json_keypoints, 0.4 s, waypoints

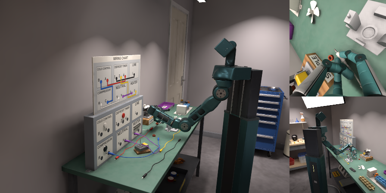R 311 -430 898, -43 -42 -80, 57 56 -60, 19, tips 0 29 106, 12 7 151, -9 5 150. Base. Camera 1097 1208 1504, -35 -91 -21, -93 35 3
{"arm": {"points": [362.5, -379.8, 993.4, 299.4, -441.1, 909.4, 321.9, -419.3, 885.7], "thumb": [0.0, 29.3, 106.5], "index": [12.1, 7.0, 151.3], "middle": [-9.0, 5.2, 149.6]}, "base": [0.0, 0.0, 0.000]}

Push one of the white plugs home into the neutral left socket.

{"arm": {"points": [392.1, -348.2, 1113.4, 329.8, -430.4, 1050.8, 337.7, -417.9, 1031.3], "thumb": [0.0, 29.2, 106.5], "index": [3.9, 1.5, 146.8], "middle": [1.2, 2.1, 144.3]}}
